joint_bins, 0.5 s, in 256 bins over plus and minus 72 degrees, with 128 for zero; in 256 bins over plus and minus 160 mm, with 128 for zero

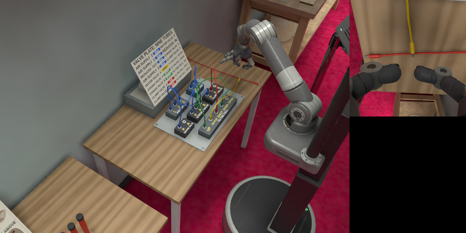R joints 9 47 -37 91 13 55 -72, 552 -381 1002, 0 -13 -99, 100 4 -1, 16, tips 0 -21 158, 30 125 157, 0 19 160, -30 125 157. Torso joints 860. Base. Camera -70 1207 2344, 39 -55 -74, -81 -59 0

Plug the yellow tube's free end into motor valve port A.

139 136 139 121 130 120 111 27 128 128 128 128 128 128 128 128 128 128 128 128 128 128 128 128
